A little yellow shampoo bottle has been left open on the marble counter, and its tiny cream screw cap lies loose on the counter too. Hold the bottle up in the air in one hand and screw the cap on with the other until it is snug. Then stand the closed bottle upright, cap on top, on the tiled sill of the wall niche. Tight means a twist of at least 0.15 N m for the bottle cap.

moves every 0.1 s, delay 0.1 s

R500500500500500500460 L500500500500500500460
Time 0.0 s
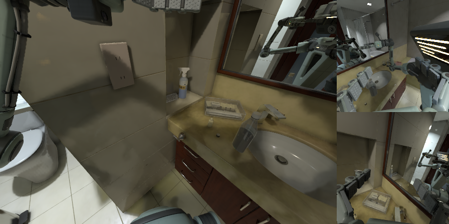C536 R602491335503507600600504496116e623568268 L508487291597507478479483404116e399551288

R497505500498501501460 L501506503500498501460
R492512501495503502460 L503516509500496502460
R486521503491505502500 L504527515501493503500
R481530504486506504500 L505537521501490504500
R479534504484507505460 L506542523501488505460
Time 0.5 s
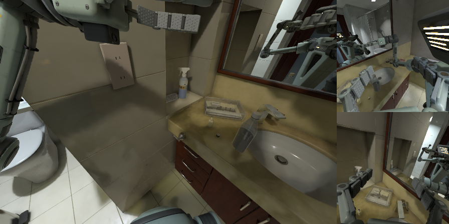C536 R596500336509521597599507489097e626564267 L510498297599511488490484402098e396555284

R478535504484507505460 L507545524501488505460
R477535504484507505460 L507545525501488506500
R477535505483508505470 L507545526501487506500
R477535504483508505500 L507545525501487506500
R477536502484507505500 L506546525501487506500
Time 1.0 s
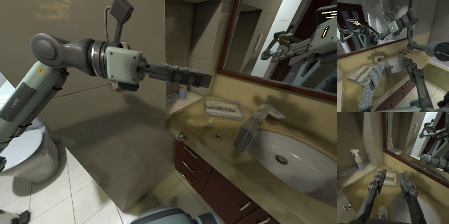C536 R584519338521550584595510471039e633544266 L514523311597521512515486402058e391560277

R477537502484507505500 L506546525501487506500
R477536503484507505500 L506545525501488505500
R477535503484507506500 L506545525500488505500
R476536503484507506500e490441510 L507545525500487506500
R476538503484507506500e484448516 L507545525501487506500
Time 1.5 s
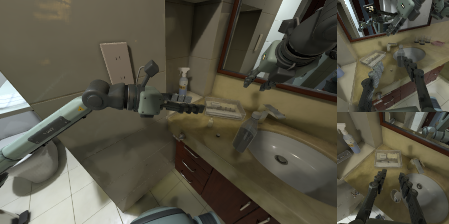C536 R571540340526575561588507454039e632511269 L518549325589531534538490408058e392567274

R476542504485507506500 L506545525501487505500
R478546504486507505500 L506545526501487505500
R481549503488505505500 L508544526501487506500
R485551502491503505500 L509544526500488506500
R490552501494502504500e489504522 L511543527500489505500
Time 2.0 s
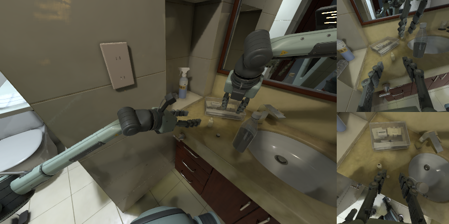C536 R561566341527589537581500442039e620494283 L522574339575538554559497419058e404581272

R493548501497501503500e492509519 L513537526501491504500
R496542501499500502500e494510515 L515529523501493503500
R498532500e497508510 L513519518
R499519500e499507506 L509510511500498500500
R499509501 L506504506500499500500
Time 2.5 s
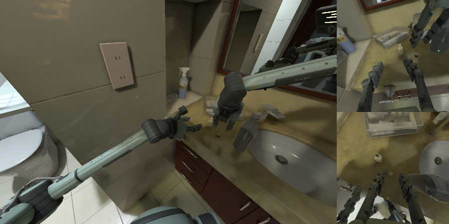C536 R559586341526590534581500441039e616498291 L529588350568540562567500426058e416588273

R500505501 L503502504
R500503500
L501500501
L501499500
hold
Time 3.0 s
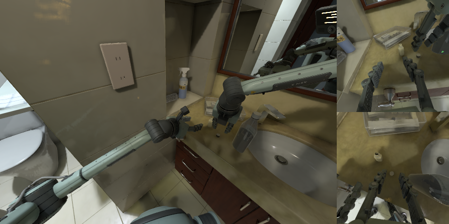C536 R559588341525591534581500441039e616498291 L530588351567541562568500426059e417588273

hold
R500505501
R501512501
R502519502
R502523502
R502520502
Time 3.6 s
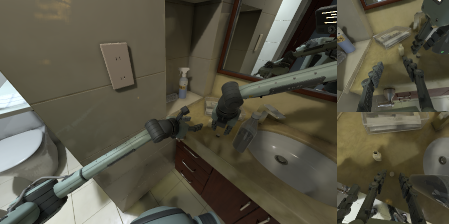C536 R560594342525591534581500441039e615500295 L530588351567541562568500426058e417588273

R501514502
R500507501
R500503500
hold
hold
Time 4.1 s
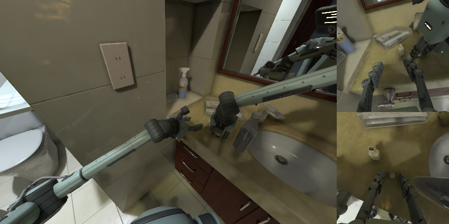C536 R560600343525591534581500441039e614501296 L530588351567541562568500426058e417588273

R500499500500500500473
hold
R500500500
hold
hold
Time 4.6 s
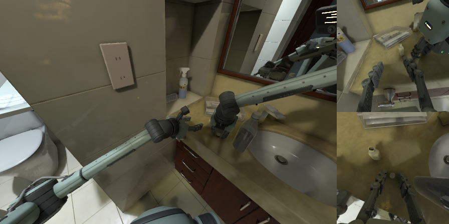C536 R560599343525591534581500441022e614501296 L530588351567541562568500426058e417588273

hold
hold
R500494501500499500500
R500485502500497500495
R500473504500493500500 L505502500
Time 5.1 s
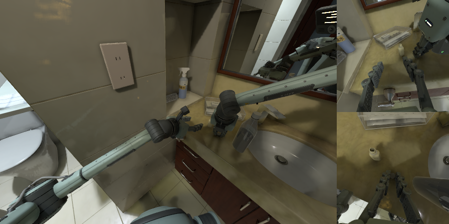C536 R560596343524591535582500443016e615501294 L530588351567540562568500426058e417588273

R501462507500490500500 L513504500
R502457510500487500500 L522507500
R502457514500484499500e517505477 L529510501
R503461517500483499500e513507482 L532512505
R503465519500483500500 L532514511
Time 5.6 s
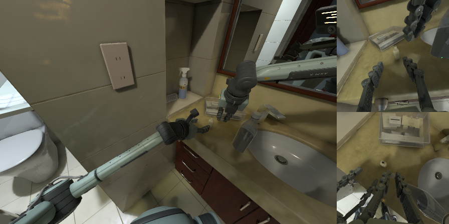C536 R561574349514591540594500466016e624502282 L542593352567541562567500426058e429591275

R503471517500484500500 L528514515
R503479514500487499500 L522512517
R502486511500491499500 L515509515
R501491507500494500500 L510507510
R500495504501497500500 L505504506
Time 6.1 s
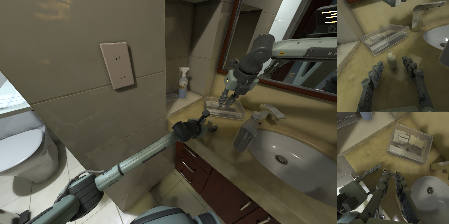C536 R562563356505591541599500488016e626503278 L554599359568541562567500426059e441590278

R500498502501499500500
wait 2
R500500500 L500500500500500500460
L500500500500500500460
L500500500500500500460
L500500500500500500460
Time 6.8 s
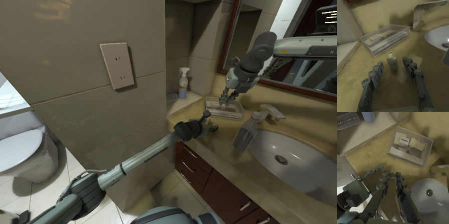C536 R562563357505591542599500489016e626503278 L554599360567540562568500426052e441590278

L500500500500500500468
hold
hold
hold
hold
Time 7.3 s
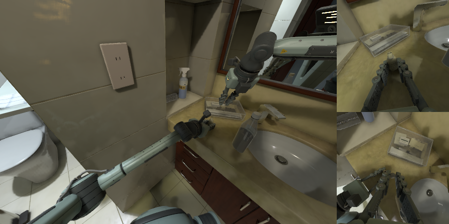C536 R562563357505591542599500489016e626503278 L554599360567540562568500426024e441590278

L501495500500501500500
L503487500500502500500e496489511
L506478502500505500500e495480519
L511471504500509500500e496472524
L513471504500511500500e499469524
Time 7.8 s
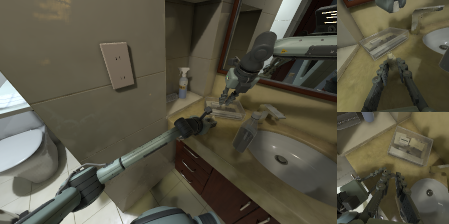C536 R562562357505591542599500489016e626503278 L556592360571540558563500423024e440582286

L512477503500509500500
L509486503500506500500
L506492502500504500500
L503496501
L502497501500501500500
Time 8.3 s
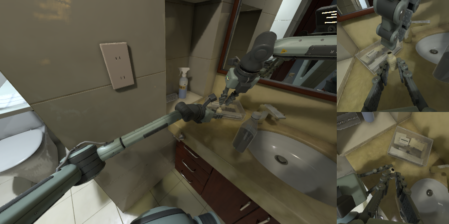C536 R562563357505591542599500489016e626503278 L561583362578541548553500415024e440573292

L501498501500501500500
L500497500
L499496499
L499496500
L500497500
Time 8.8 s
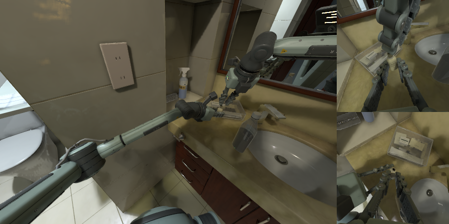C536 R562562357505591542599500489016e626503278 L561581362578541547552500414024e440572292

hold
hold
L500500500
R501501502505499500500
R501502505510499499500
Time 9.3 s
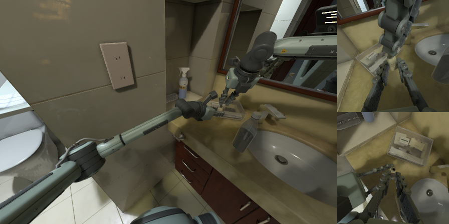C536 R563563357505589545599500489016e627504277 L562581362578541547552500414024e441571292

R501504506514500498500
R500506505515501498500
R500507504512500499500
R500506503507500500500
R500505503503500500500
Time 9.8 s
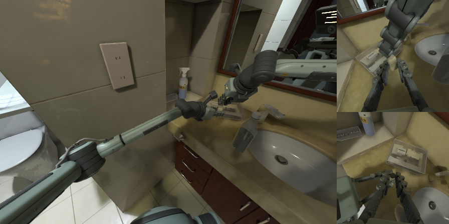C536 R563566360507577563599500489016e630511275 L561581362578541547552500414024e440571292

R500503503
R501501503
R502501503499500500500
R502501503497500500500
R502501502494500501500
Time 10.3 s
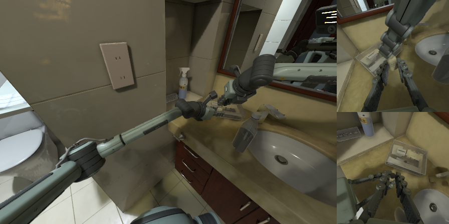C536 R563567361507578562599500489016e629510276 L561581362578541547552500415024e440571292

R502501503490500501500
R500501503486500501500
R499501502487500501500
R499501501490500501500
R499501500494500501500
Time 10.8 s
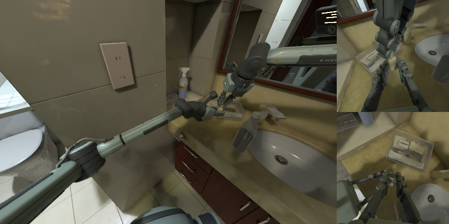C536 R564567362505590543599500489016e624501280 L562581362578541547552500414024e440572292

R499500500499500500500
hold
hold
hold
R500501500499500500515
hold
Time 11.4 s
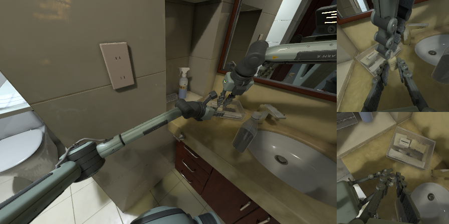C536 R563567362505591542599500489016e624501281 L561581362578541547552500414024e440572292

hold
hold
hold
hold
hold
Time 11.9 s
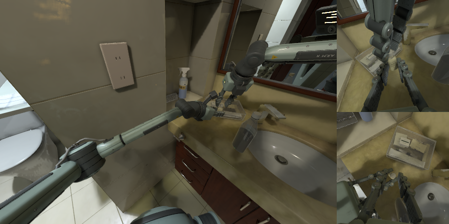C536 R563568362505591542599500489031e624501281 L562581362578541547552500414024e440571292

hold
R500500500500496498500
R500499500500489495500
R500499499499480491500 L500500501501500500500
R500500499498470486500e500501500 L500500501502500500500
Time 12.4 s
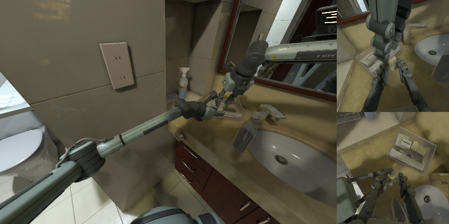C536 R563568362505591542599492506031e624500281 L562581362578540548552501414024e440571292

R500500500498461482500 L500500501503500500500
R500500500497456480500 L500500501503500499500
R500499500497454479500 L500500501504500499500
R500499500497453479500e499499501 L500500501505500500500
R500500500496452479500 L500500501505500500500
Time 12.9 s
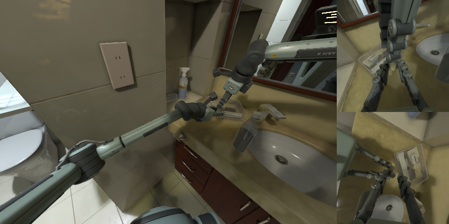C536 R563567362505591541554463576031e623499281 L562581363578536550552506415024e440573291

R500500499496452480500 L500500501505500499500
R500499500497453480500 L500500502505500499500
R500500500497453480500e499499501 L500500502505500499500
R500500500496452480500 L500500502505500499500
R500501500496452480500 L500500501506500500500
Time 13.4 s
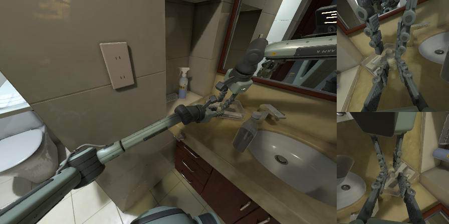C536 R563567362504593538459467585031e623498281 L562581364579530553552514416024e440576290

R500500500497451480500 L500500501506500500500
R500501499497451481500 L500500502505500499500
R500501500497452481500e500500501 L500500502505500499500
R500500500497452481500 L500500502505500500500
R500500500497456483500 L500500502504500500500
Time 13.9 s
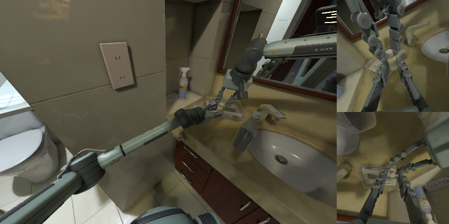C536 R563568362504593536401498516031e622497282 L562581365579524556552522417024e440579288

R500501500498463486500 L501499501504500499500
R500501500498473490500 L500500501504500499500
R500500500498483494500 L500500501503500500500
R500500500499491497500e501503501 L500500501502500500500
R500500500500495498500
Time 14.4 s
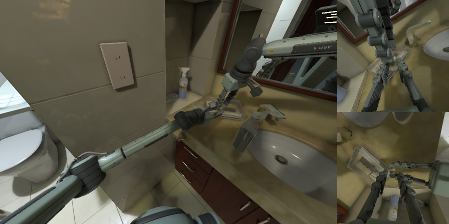C536 R563568362503594534406514470031e622496282 L562581365579520557552527419024e441580287

hold
hold
R500500500500500500478
hold
hold
hold
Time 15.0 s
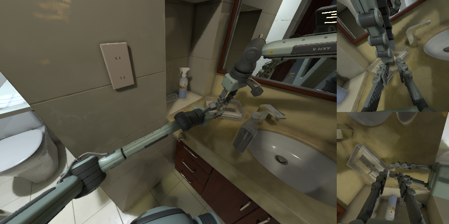C536 R563568362504594534406515468026e622497282 L562581365580520557552527419024e441580287

hold
hold
hold
hold
R500500500500502501500
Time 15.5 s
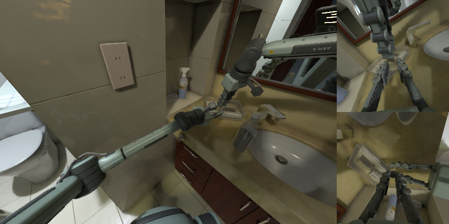C536 R563568362504594534406515468015e622497282 L562581365580519557552527419024e441580286

R500500500500512505500
R500500500501525509500
R500500500502538513500
R500500500502546517500
R500501500502548518500e501503500
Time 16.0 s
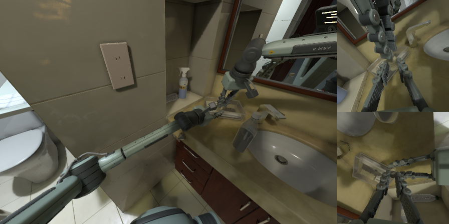C536 R563568362504594534401500513015e621496282 L562581365580519557552527419024e441580287

R500501500502549518500
R500500500502550518500
R500500500502550519500
R500500500502550519500
R500500500502549518500e501502500
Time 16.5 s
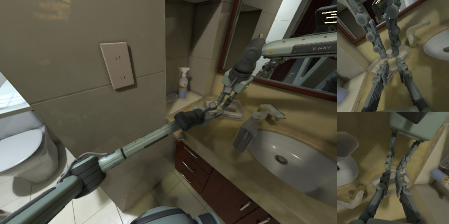C536 R563568362504594534458470586015e621496282 L562581365580520557552527419024e441580287

R500500500502549518500
R500501500502550518500
R500501500502550518500
R500500500502549518500e501502500
R500500500502550519500 L500499500500499500500
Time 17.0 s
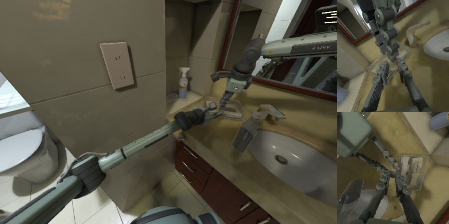C536 R563568362504594534554469578015e621496283 L562581365580519557552527419024e441580287

R500501500502550519500
R500501500502550518500
R500501500502550518500e500501500
R500501500502550518500
R500501500502549518500
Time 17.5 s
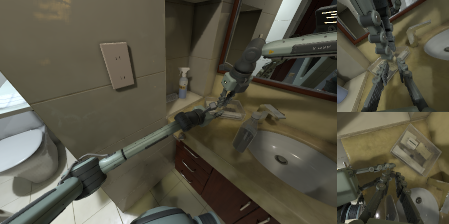C536 R563568362503594534600497497015e621496282 L562580365579519558553527419024e441581286

R500500500502549518500
R500501500502550518500e501501500
R500501500502550518500
R500501500501549517500
R500501500501543515500
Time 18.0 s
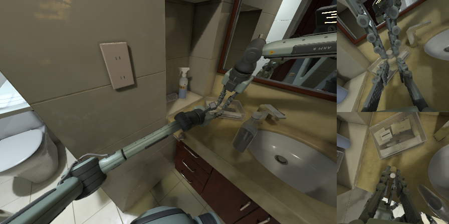C536 R564568362503594534552528419015e621495282 L562581365579519558552527419024e441581286

R500501500502535513500e501503500
R500501500501527510500
R500500500501520507500 L500499501
R500500501501511503500
hold
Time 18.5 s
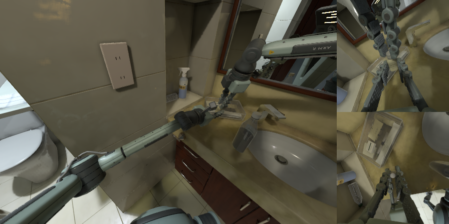C536 R563568362504594534500534406015e621496282 L562580365580520557551527419023e441579287

R501500501
R501500501500502501500
hold
hold
R500500500500502500525
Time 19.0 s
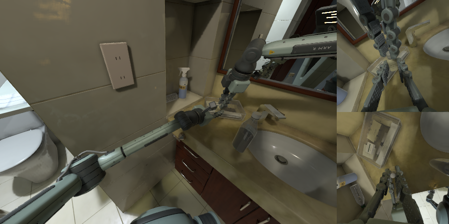C536 R563568362503594534499534406015e621496282 L562580365580520557551527419023e440579287

hold
hold
hold
hold
R500500500
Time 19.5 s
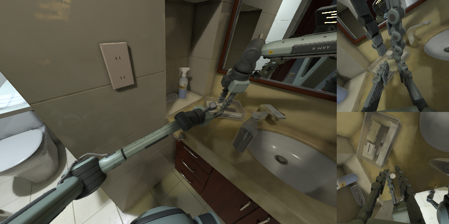C536 R563568362504594534497534406041e621495283 L562580365579519558553527419023e441581286

R500499500
R500492497
R499484493 L499500501
R498476486 L497500503498498501500
R498471479 L494500506495495501500
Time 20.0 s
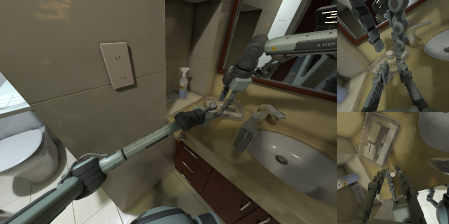C536 R563564359504594534497534406040e622495280 L562581366579520558553527419023e441581286

R497475471e512509484 L491499509492492502500
R497482468500500500500 L488499512490490502500
R498488474 L486500515489488503500e510498502
R498492481 L485500515489487503500
R499497490 L485499515488487503500
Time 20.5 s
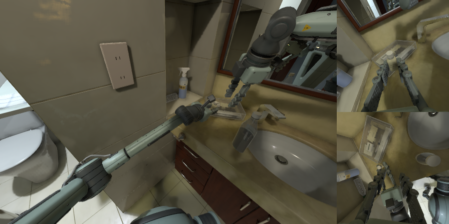C536 R562552345503594535497535406040e628500272 L555580372566534567566516426023e446581286

L484500515488487502500e508487509
L484500516489487502500e504481513
R499500500 L483500517490486502500e503478514
L482500518491485502500e503478513
R500500500 L480500519493485501500e503478513
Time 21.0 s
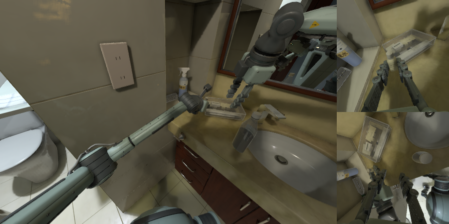C536 R561552344504594534497534406040e628500272 L546580381547551572582505444023e450571292

L478502521495484500500e500478512
L477502523498483500500e499477511
L477502523501483499500e499480509
L477502523505484498500e496477510
L478505523507485498500e495468512
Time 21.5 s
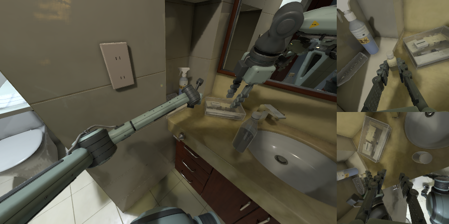C536 R561552344504594534497534406040e628500272 L534581393523554581596502472023e449559299

L477508524508485498500e499464511
L476513526508486498500e507468508
L478517527506489498500e515477505
L485517521504493498500e515490501
L493515512e511500499
